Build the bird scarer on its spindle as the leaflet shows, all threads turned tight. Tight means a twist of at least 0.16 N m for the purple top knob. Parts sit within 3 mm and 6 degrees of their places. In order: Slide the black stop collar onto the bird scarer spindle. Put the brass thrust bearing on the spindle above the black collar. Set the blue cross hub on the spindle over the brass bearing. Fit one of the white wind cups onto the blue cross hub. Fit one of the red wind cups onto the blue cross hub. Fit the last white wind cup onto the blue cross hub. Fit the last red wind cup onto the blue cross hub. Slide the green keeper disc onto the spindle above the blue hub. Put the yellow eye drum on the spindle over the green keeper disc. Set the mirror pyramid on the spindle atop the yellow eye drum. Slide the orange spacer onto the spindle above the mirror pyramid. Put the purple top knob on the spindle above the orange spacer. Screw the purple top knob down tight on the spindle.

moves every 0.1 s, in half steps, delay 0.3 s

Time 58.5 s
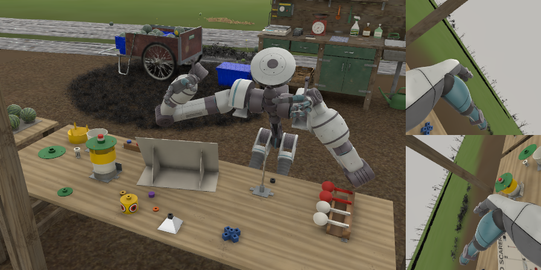C527 R473653661512510401406534492119t521486652i530630654m506630655e442727766 L588639594407496464464507593119t521513652i530370654m506370654e694735614

hold
R500496500 L500496500e491504499
R502488501e502496489 L502488501e471510498
R502478501e505492482 L501476503e453510499
R502468501e507484481 L499468502e448502500
R499458502e508472484 L499458502e448490503
R501448503e507464481 L499450502e450482504
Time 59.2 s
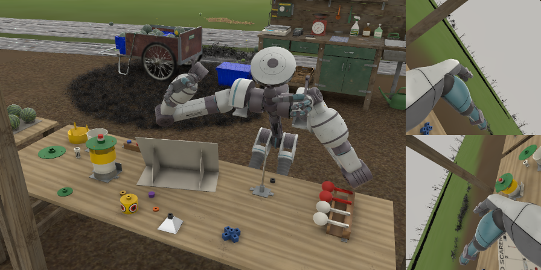C527 R474651661513510401406534491119t521486652i530630654m506630655e442727765 L589637595407496464464507593119t521513652i530370654m506370654e691736614

R502440501e505458477 L502440501e448472500
R500440500499500502500e505456477 L500440500499500502500e452466501
R500448500e506460483 L500448500e463468503
R500458500e506466490 L500458500e474472507
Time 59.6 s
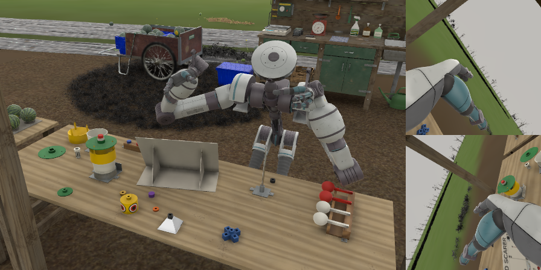C527 R474641662513510401406534491119t521486652i530630654m506630655e443721761 L589627595407496464464507593119t521513652i530370654m506370654e680734614

R500456500e506464490 L500456500e472468506
R500456500e506464490 L500454500e475466506
R500454500e506462487 L500454500e473466504
R500456500e506464490 L500458500e477468507
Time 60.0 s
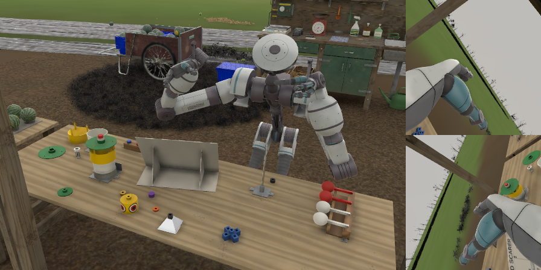C527 R474631662513509401406533491119t521486652i530630654m506630655e444713757 L589617595407495464464507593119t521513652i530370654m506370654e672727615

R502458501e507464493 L501458503e479468508
R502456501e508464491 L501456503e479466508
R502454501e507462488 L501454503e477464509
R500452500e509462489 L500452500e477462509
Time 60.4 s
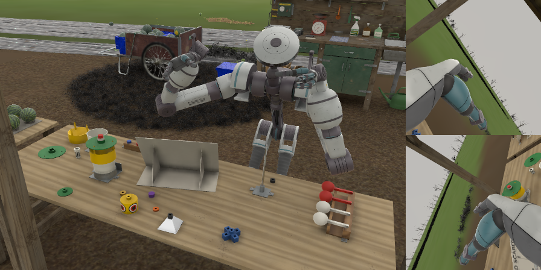C527 R474621662512509401406533491119t521486652i530630654m506630655e446705755 L589607595407495464464507593119t521513652i530370654m506370654e667720616

R500454500e510462492 L500454500e478464512
R500454500e510464492 L500454500498500499500e477464514
R500454500e511464490 L500452500e474464514
R500454500e513466491 L500454500e478464517
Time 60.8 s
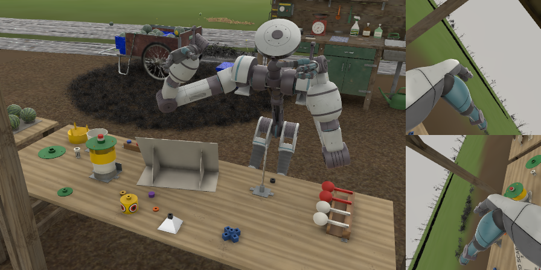C527 R474612662513509401406533491119t521486652i530630654m506630655e447697753 L589598595407495464464507593119t521513652i530370654m506370654e663713618

R500454500e515466491 L500456500e475466520
R500458500e518470490 L500460500e473470523
R501464498e521476492 L498464499e470474528
R499474497e525484497 L498474496e475482536
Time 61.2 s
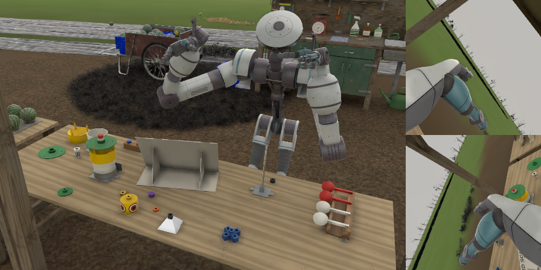C527 R474602662513509401406533491119t521486652i530630654m506630655e449689751 L589588595407495464464508593119t521513652i530370654m506370654e658705621

R498484496e525494494 L496486495503498499500e474492533
R499498494501500498500e520506487 L497500493e471504524
R499506494e511508483 L496506495e475508510
hold
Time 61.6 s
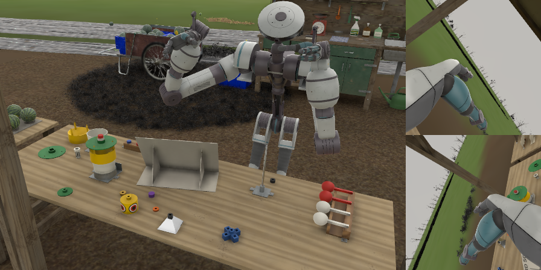C527 R474595662513509401406533491119t521486652i530630654m506630655e454684749 L589581595407495464464508593119t521513652i530370654m506370654e653700627

hold
hold
L502496504
B495499496
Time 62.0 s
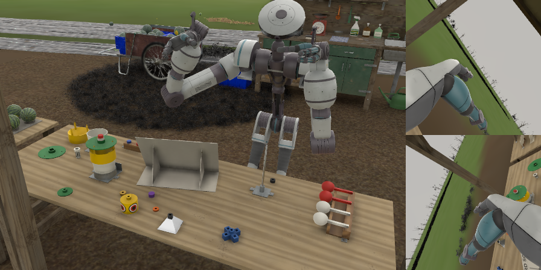C527 R473597661513510401406534491119t521486652i530630654m506630655e457686747 L588583594407496464463507593119t521513652i530370654m506370654e649701630

B483495488
B468491478
B455488469
B445486462
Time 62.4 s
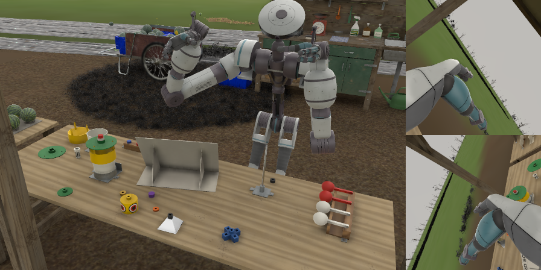C527 R473596662512510401406534492119t521486652i530630654m506630655e457685748 L588583594407496464464507593119t521513652i530370654m506370654e648701631

B441485459
B442485461
B450487465
B461490472
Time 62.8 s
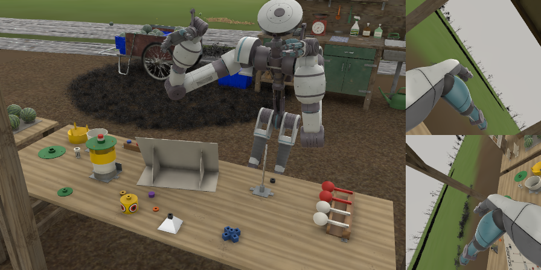C527 R468596696503510400406534500119t521486652i530630654m506630655e459685778 L575582618404496473473507596119t521514652i530370654m506370654e640701645

B475494482
hold
hold
hold
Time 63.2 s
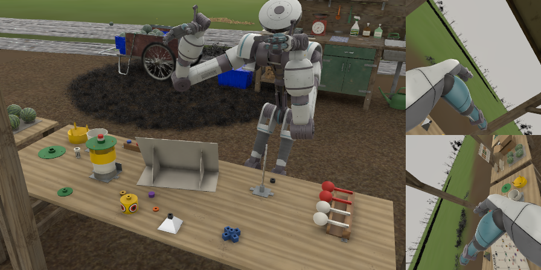C527 R466596732494509401406534509119t521486652i530630654m506630655e465686815 L566581644402496482482508598119t521514652i530370654m506370654e632701665

hold
hold
hold
hold
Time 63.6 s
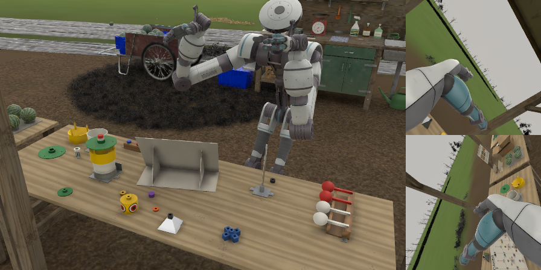C527 R466596730493510401406534510119t521486652i530630654m506630655e467685819 L566583642402496482482507598119t521514652i530370654m506370654e632701667

hold
hold
hold
hold
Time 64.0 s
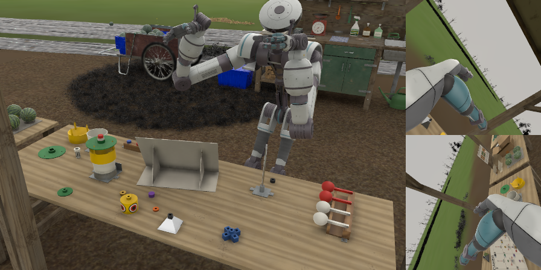C527 R466596732493509401406534510119t521486652i530630654m506630655e466685819 L566582644402496483482507598119t521514652i530370654m506370654e632701667

Li499500500m500502500
R501500503 L501500503i497500500m500524498
Li494500500m500554482
Li493500499m502567454
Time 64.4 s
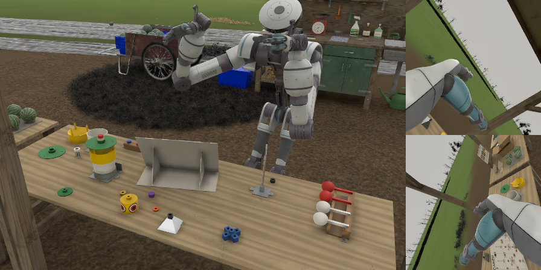C527 R466596732493510401406534510119t521486652i530630654m506630655e466685819 L566582643402496483482507598119t521514652i530370654m506370654e632701667

Lm503549448
Lm502521463
hold
Lm500502492
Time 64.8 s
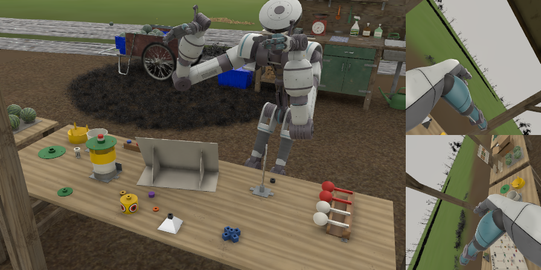C527 R466596732493510401406534510119t521486652i530630654m506630655e467686820 L566582643402496483482507598090t521514652i523373654m507435623e632701667

Li499501500m500500494
R497506498502500501500t500503501i500497501m500496500e497496519 L500506496501498498500t500497501i499504500
R492518497504498500500t500507501i500493501m500493500e494492551 L502516489500496496500t500493501i500507500
R482542495511496502500t500510501i500490501m500490500e499500568 L506534480500494488500t500490501i500507499
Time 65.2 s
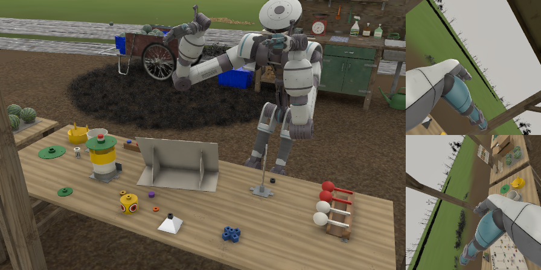C527 R466596732493510401406534510119t521486652i530630654m506630655e467686820 L566582644402496483482507598083t521514652i522375654m508446596e632701667

R472566492519492503500t500511500i500490500m500489500e508516566 L510554469499490483500t500489501i500507499
R461590487529488507500t500510500i500490500m500489500 L519578455501486477500t500490500i500507499
R453608480538484507500t500510500i500490500m500489500 L526596443501482472500t500490500i500508500
R447620478543484511500t500511500i500490500m500489500 L531604439501482468500t500489500i500510496e589534509
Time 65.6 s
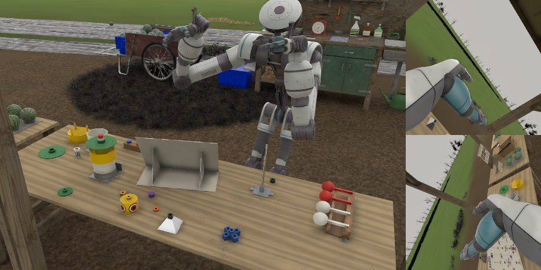C527 R464602731495515401406532510105t522495653i530620655m506622654e466685828 L567587640402501479480508598069t522505653i522385655m508445593e634702667

R447620478546482513500t500512500i500490500m500489500 L535606441500482467500t500490499i501511491e595530511
R449620480548480514500t500512500i500489500m500489500 L540608445499484464500t500490493i502510485e596528516
R448618477550480515500t500511500i500489500m500489500 L542610449499484464500t501490486i502509484e594528519
R449620475550482515500t500499500i500500499m500499500 L544608452499486464500t502490483i502509490e595522522
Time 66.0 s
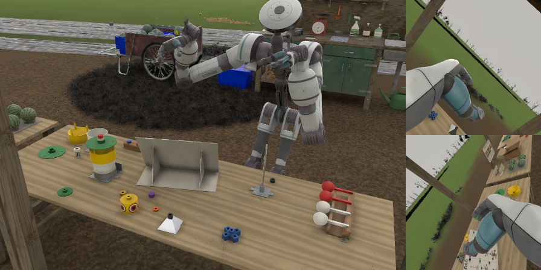C527 R454625727503541409403524507079t522508653i530607655m506608654e469689841 L572607629407520468470513595051t522492653i522397653m508445593e649709669

R449622475549482517500t500509499i500494499m500497499 L542614456499488464500t502494487i501504496e594520527
R449622475546482517500t500499500i500498500m500498500 L542614460499490464500t501494492i501503499e595516529
R451624473545482519500t500503500i500495500m500495500 L541618469500492462500t500495497i500503500e593514533
R454616476539486517500t500503500m500499500 L538618477500496462500e589512535
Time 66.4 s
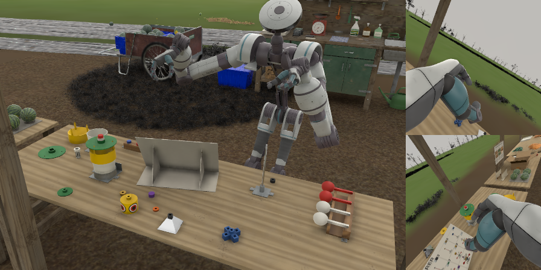C527 R444652723510570430401513499061t522517653i530599654m506599655e469686849 L581631618419542458465522591031t524479638i525410636m508445593e669715673

R461600480531488515500t501519497i500489498m500495499 L534620484502500463500i500502500e587510538
R472578485522492509500t500501500i500499500m500499500 L529626492503504466500t500498500e585510542
R481550488513494506500t500501500i500499500m500499500 L523626501503508469500t500499499i500501499e579508543
R490526494507498504500t499492501i500505501 L518628509505512473500t501496499i501504499m500501498e573508546
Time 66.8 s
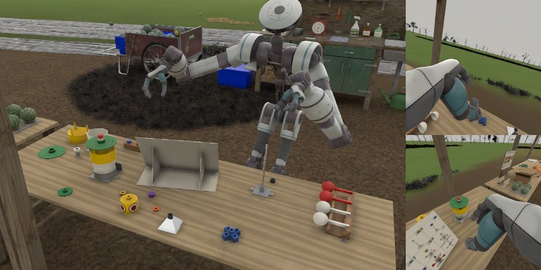C527 R434677720507589455401503490052t522522653i530594654m506595654e468684848 L590656611435561455468532589024t524473633i525413635m508445593e688719680

R497508498 L514626516508514477500t501500500i500501500m500501500e565506546
L507626526510516480500t500497500i500502500m500500499e560508547
L504626535512516484500t500500501i500498501m500500501e553508548
L503622544516516489500i500498500e547510549
